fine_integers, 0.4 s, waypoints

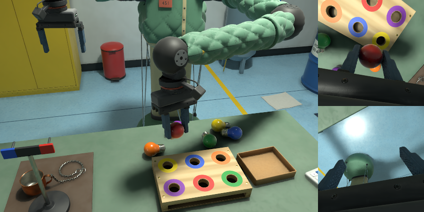R 692 -385 1077, 0 0 -100, 0 -100 0, 110. L 950 -31 941, 16 9 -98, 47 -88 0, 43. Camera 1513 -75 1396, -83 0 -55, 0 100 0
69154,-38547,107689,-31406,-6,40,11000,94978,-3067,94148,-29895,-7531,-2713,4344

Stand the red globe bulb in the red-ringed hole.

69159,-38566,107689,-31412,-5,24,11000,102498,2833,92076,-27509,-6902,-9234,3757
